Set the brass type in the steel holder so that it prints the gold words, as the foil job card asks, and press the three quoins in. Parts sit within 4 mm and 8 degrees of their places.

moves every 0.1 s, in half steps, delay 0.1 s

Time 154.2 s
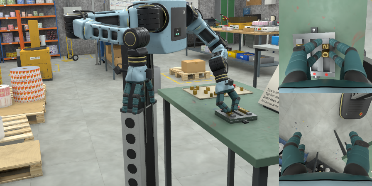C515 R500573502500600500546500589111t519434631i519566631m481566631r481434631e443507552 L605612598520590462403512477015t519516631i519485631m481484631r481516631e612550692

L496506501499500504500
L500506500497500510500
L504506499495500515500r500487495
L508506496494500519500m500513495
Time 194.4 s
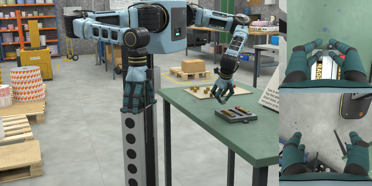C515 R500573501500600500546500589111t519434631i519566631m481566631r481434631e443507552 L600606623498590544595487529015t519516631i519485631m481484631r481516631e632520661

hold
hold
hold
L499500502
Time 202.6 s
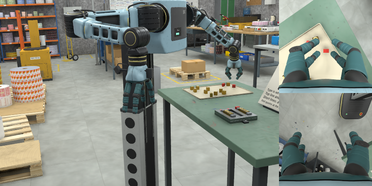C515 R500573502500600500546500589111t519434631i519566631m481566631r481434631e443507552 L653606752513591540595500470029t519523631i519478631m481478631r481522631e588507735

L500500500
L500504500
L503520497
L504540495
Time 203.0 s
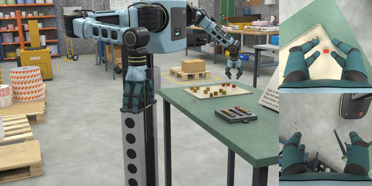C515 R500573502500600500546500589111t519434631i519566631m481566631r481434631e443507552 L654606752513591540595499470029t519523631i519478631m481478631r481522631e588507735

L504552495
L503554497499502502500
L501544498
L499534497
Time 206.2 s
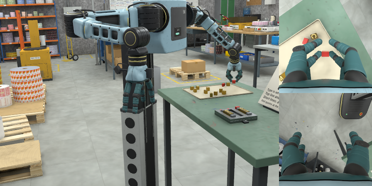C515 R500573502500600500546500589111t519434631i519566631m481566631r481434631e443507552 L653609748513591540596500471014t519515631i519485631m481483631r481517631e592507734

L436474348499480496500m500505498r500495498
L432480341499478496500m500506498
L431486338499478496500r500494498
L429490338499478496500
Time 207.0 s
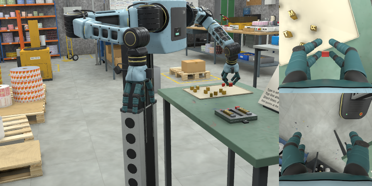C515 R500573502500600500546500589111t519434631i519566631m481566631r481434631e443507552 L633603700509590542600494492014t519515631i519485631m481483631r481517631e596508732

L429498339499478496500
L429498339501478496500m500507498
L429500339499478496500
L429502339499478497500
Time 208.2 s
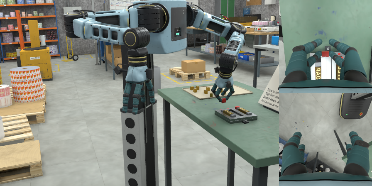C515 R500573502500600500546500589111t519434631i519566631m481566631r481434631e443507552 L603605629501590544596487524014t519515631i519485631m481484632r481516632e629531671

Lr500492497
L492504487
Lr500491497
hold
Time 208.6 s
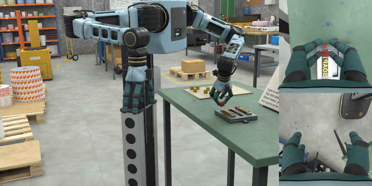C515 R500573502500600500546500589111t519434631i519566631m481566631r481434631e443507552 L598607619500590544596487526014t519515631i519485631m481484632r481516631e627534662

hold
Lm500510496
hold
L499500504
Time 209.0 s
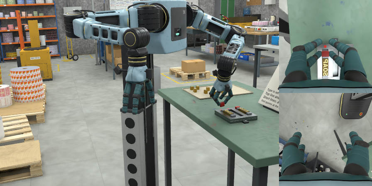C515 R500573502500600500546500589111t519434631i519566631m481566631r481434631e443507552 L598607619500590543596487526014t519515631i519485631m481484631r481516631e627534662

hold
hold
L501502504r500490496
L503506505m500510496
L503510503
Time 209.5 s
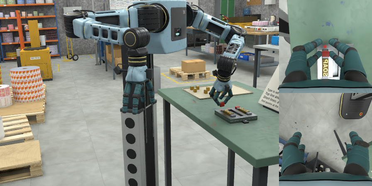C515 R500573502500600500546500589111t519434631i519566631m481566631r481434631e443507552 L598608619500590543596487526014t519515631i519485631m481484631r481516631e627534662

L505514504499500502500
L505514504
L505514504
L503514503
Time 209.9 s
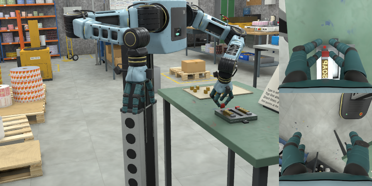C515 R500573502500600500546500589111t519434631i519566631m481566631r481434631e443507552 L599610619500590543596488526014t519515631i519485631m481484631r481516631e626535662

L501514503m500511496
L499514502
L497512501
L496510501r500489496
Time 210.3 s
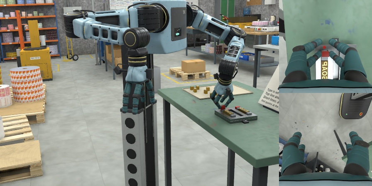C515 R500573502500600500546500589111t519434631i519566631m481566631r481434631e443507552 L599612620500590543596488526014t519515631i519485631m481484631r481516631e626535662

L494506500
L496506501499498504500
L499506502497498510500
L505506504495498515500
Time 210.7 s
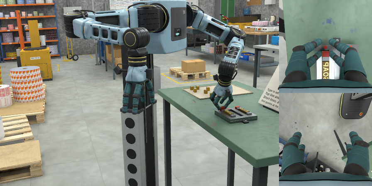C515 R500573502500600500546500589111t519434631i519566631m481566631r481434631e443507552 L599613619499590543596489526014t519515631i519485631m481484631r481516631e626536662

L506506506494500519500
L507504504493500517500
Lm500512496
hold
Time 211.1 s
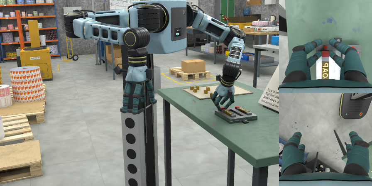C515 R500573502500600500546500589111t519434631i519566631m481566631r481434631e443507552 L600614619490591541596498527014t519515631i519485631m481484631r481516631e626536665

L501500503499500502500
Lr500488496
hold
hold
Lt500507500i500493500m500504497r500496497
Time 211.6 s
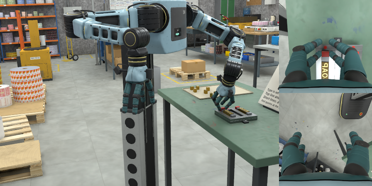C515 R500573502500600500546500589111t519434631i519566631m481566631r481434631e443507552 L600614619489591540596500527014t519515631i519485631m481484631r481516631e626536666

Lm500503497r500497497
Lm500502497r500498497
Lm500502498r500499498
Lm500501499r500500499
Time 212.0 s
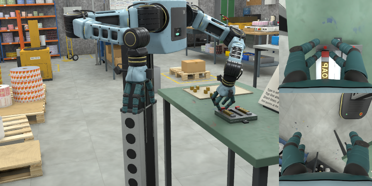C515 R500573502500600500546500589111t519434631i519566631m481566631r481434631e443507552 L600614619489591540596500527027t519522631i519479631m481483630r481517630e626536665

Lm500499500r500501500
Lr500502500
Lm500498501r500502501
Lm500497501r500503501
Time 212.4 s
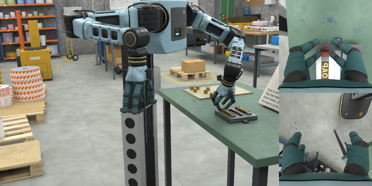C515 R500573502500600500546500589111t519434631i519566631m481566631r481434631e443507552 L600614619489591540596500527028t519522631i519478631m481482629r481519629e626536665

Lm500496501r500504501
Lm500497501r500503501
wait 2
L499490504
L499480504
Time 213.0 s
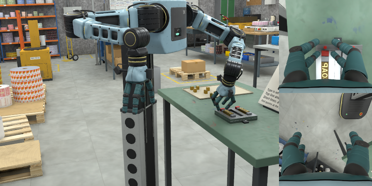C515 R500573502500600500546500589111t519434631i519566631m481566631r481434631e443507552 L600614619489591540596500527028t519522631i519478631m481478631r481522631e626536665

L499462504
L500448508500496500500
L506448533501470503500t500495499i500508498m500507498r500493498
L513458565501440503500t500498500i500502500m500502500r500498500e510470595
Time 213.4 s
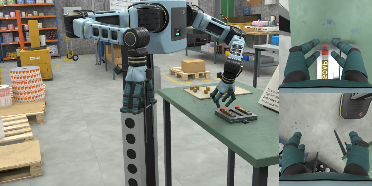C515 R500573502500600500546500589111t519434631i519566631m481566631r481434631e443507552 L600610620489591540596500527028t519522631i519478631m481478631r481522631e627534667

L522472591501414503500t500494499i500509498m500509498r500491498
L526480605503402503500t500501501i500498501m500499501r500501501
L528486605503398503500
L528488605503398503500i500496501m500496501
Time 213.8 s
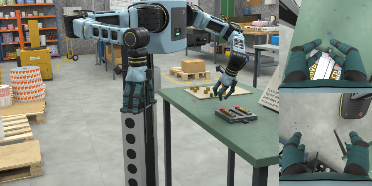C515 R500573502500600500546500589111t519434631i519566631m481566631r481434631e443507552 L602604631474591533580501561018t519518631i519484630m481484630r481516630e628530684

L529492603503398503500t500501500
L529492601503398505500
L531494602501396504500
L535494603501396504500
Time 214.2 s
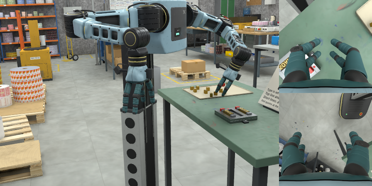C515 R500573502500600500546500589111t519434631i519566631m481566631r481434631e443507552 L606603646458590515535501594024t519520631i519480631m481480631r481520631e620523708

L535494603501398503500
L537494604501398504500
L537496602499398504500
L539496602499398504500
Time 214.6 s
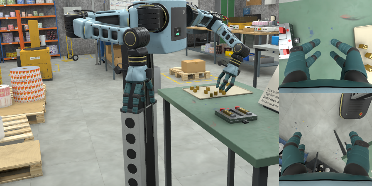C515 R500573502500600500546500589111t519434631i519566631m481566631r481434631e443507552 L611602660455589493487501599024t519520631i519480631m481480631r481520631e606513725

L541498605499398502500
L541498605499398502500e419446540
L543498605499396502500
L543498605497396501500
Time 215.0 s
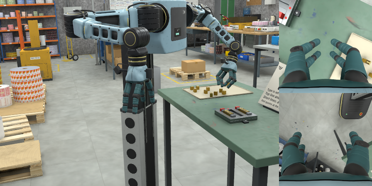C515 R500573502500600500546500589111t519434631i519566631m481566631r481434631e443507552 L618601677466588466431501572024t519520631i519480631m481480631r481520631e593503733

L542500607497398501500
L542500607497398501500
L543502610497398501500
L543502610496398501500
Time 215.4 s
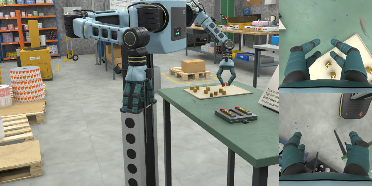C515 R500573502500600500546500589111t519434631i519566631m481566631r481434631e443507552 L625601694488587451403501524024t519520631i519480631m481480631r481520631e583497736

L545502612496398499500e445498510
L542502614498396499500e438506510
L542502614498396499500e432522510
L540504613498396499500e432530508
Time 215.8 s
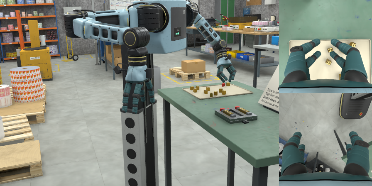C515 R500573502500600500546500589111t519434631i519566631m481566631r481434631e443507552 L633601711516586451405500469024t519520631i519480631m481480631r481520631e574496738

L538506612497398497500e444530506
L538506612499398497500e461520503
L538506612499398497500e477512501
L540506615499398497500e500502500
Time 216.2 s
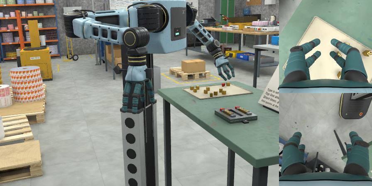C515 R500573502500600500546500589111t519434631i519566631m481566631r481434631e443507552 L639602728538585463431500428024t519520631i519480631m481480631r481520631e565500739

L539508617499400497500e519498500
L539512617501408496500e536498499
L538514608501434498500
L532516592503462499500
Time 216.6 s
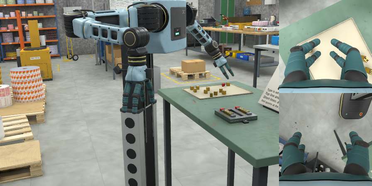C515 R500573502500600500546500589111t519434631i519566631m481566631r481434631e443507552 L645603749553584491485499401024t519520631i519480631m481480631r481520631e566501739

L525512562
hold
hold
L501500503
